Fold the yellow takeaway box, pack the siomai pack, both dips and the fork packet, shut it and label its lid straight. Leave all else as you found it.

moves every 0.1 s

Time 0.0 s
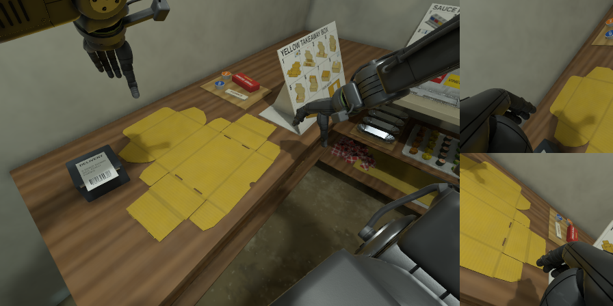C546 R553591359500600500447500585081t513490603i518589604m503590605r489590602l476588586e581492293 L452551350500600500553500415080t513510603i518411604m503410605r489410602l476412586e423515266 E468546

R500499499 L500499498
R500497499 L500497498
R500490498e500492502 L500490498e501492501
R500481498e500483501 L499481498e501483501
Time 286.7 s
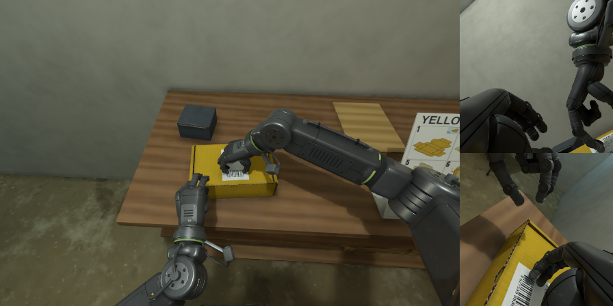C551 R506626340505599510401503513036t513514605i520563605m505563605r492534556l482533550e590586296 L487614321512552584514583446016t512475605i520447605m505447605r492466555l482467550e422623229 E500550

R500512496499500502500
R501508499497500507500
R502505500496500509500
R502504500497499507500
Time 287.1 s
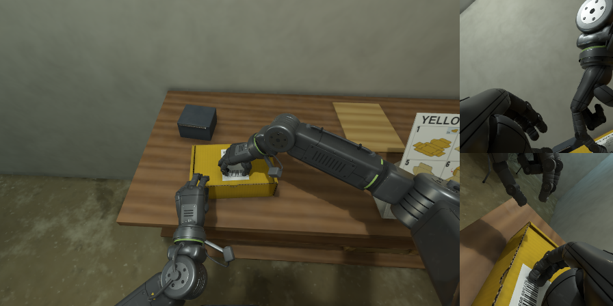C551 R506628339498600507401498513036t512515605i520563605m505563605r492534556l482533550e591588295 L487614321512552584514583446016t512475605i520447605m505447605r492466555l482467550e423623229 E500550

hold
hold
hold
hold
R502492499t500496500i500505500m500505500 L492494498t500504500i500496500m500496500
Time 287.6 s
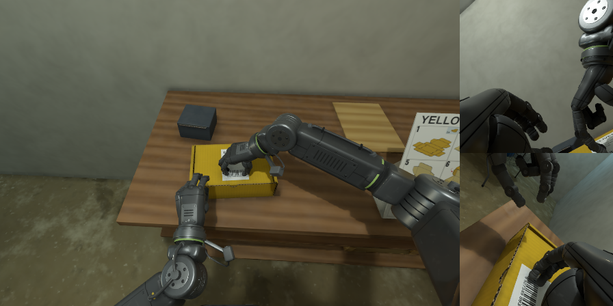C551 R506628340496600506401495512036t513515605i520563605m505563605r492534556l482533550e591588294 L487614321512552584514583446016t512475605i520447605m505447605r492466555l482467550e423623229 E500550

R507478500500501501500t500489499i500510500m500510500 L483489496t500510500i500490500m500490500
R521466502499504503500t500482499i500515500m500515500 L477484495t500515500i500485500m500485500
R537462503499506504500t500482500i500517500m500517500 L475483493t500517500i500483500m500483500
R550464505499508505500t500484499i500514500m500517500 L476483493t500518500i500482500m500482500e475487498
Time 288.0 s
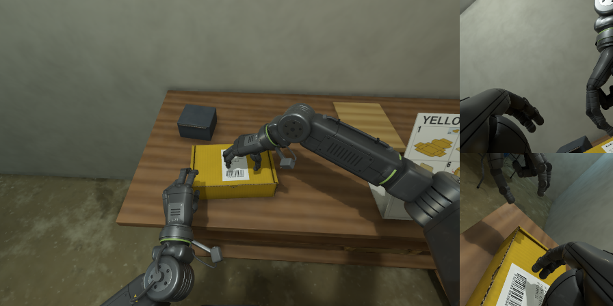C551 R512618340494600506402493516068t513498604i520579606m505578605r492534556l482533550e597585292 L480610319512553584514583446044t512489605i520432606m505432606r492466555l482467550e416620227 E500550

R556466506498509505500 L476484494t500518500i500482500m500482500
R558468507498509505500i500505499 L476484495t500516498m500484499
R555470507498509505500 L477486496i499492498
R538479505 L484490497
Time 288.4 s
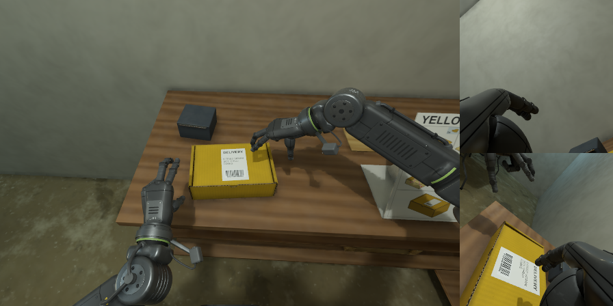C551 R532607343488599505405487527081t513490603i520589604m505590605r492534556l482533550e610578284 L471604318512553584514583446080t512509604i520413605m505412605r492466555l482467550e407614226 E500550

R519489502
hold
L499500500i501496499
hold
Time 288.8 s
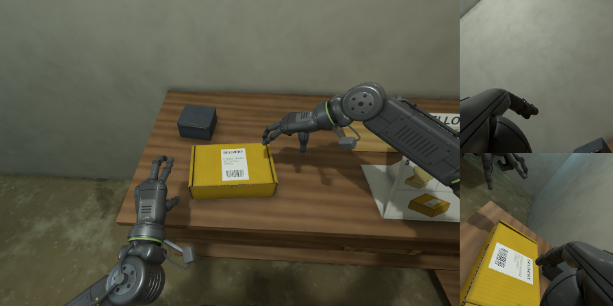C551 R536604344487599505405486529081t513490603i520589604m505590605r492534556l482533550e612577282 L470603317512552584514583446080t512510603i519414605m505410605r492466555l482467550e405613226 E500550

hold
hold
hold
hold
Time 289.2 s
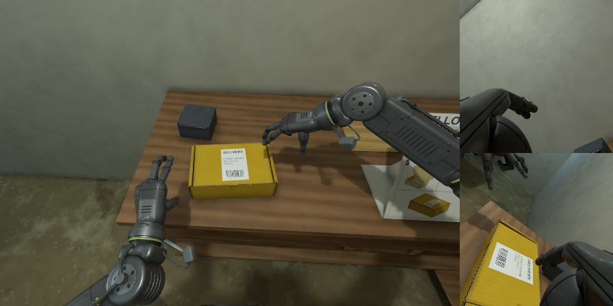C551 R536604344487599505405486529081t513490603i520589604m505590605r492534556l482533550e612577282 L469603317512552584514583446080t512510603i520411604m505410605r492466555l482467550e405613226 E500550

hold
hold
hold
hold
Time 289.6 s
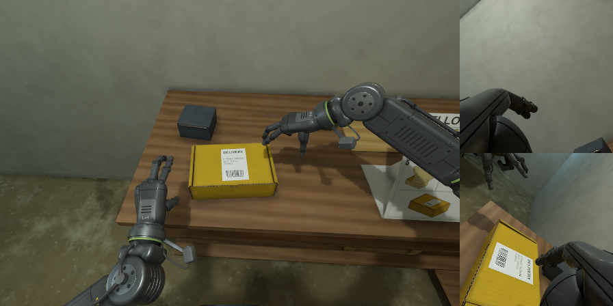C551 R536604344487599504405486529081t513490603i520589604m505590605r492534556l482533550e612577282 L469603317512552584514583446080t512510603i520411604m505410605r492466555l482467550e405613226 E500550

hold
hold
hold
hold
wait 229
done
